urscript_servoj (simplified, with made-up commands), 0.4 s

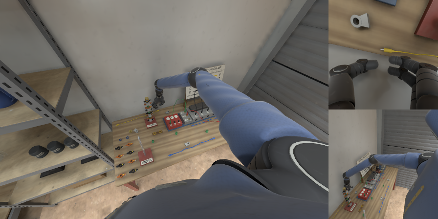R joints 76 20 -118 50 -47 5 26, 983 -253 66, 16 3 -99, -19 98 0, 23, tips 0 -23 159, 15 22 160, -15 22 160. Torso joints 927. Base. Camera 133 -32 1011, 62 -21 -75, -33 -94 0
servoj([1.3206, 0.3558, -2.0574, 0.8751, -0.8251, 0.0821, 0.4583])
rq_move(217)
set_thumb([0.000, -0.023, 0.159])
set_index([0.015, 0.022, 0.160])
set_middle([-0.015, 0.022, 0.160])
set_torso([0.927])
set_base([0.000, 0.000, 0.0000])

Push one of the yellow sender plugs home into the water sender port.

servoj([1.2646, 0.3448, -2.0433, 0.8333, -0.7967, 0.0572, 0.4800])
rq_move(218)
set_thumb([0.000, -0.023, 0.158])
set_base([0.000, 0.000, -0.0001])
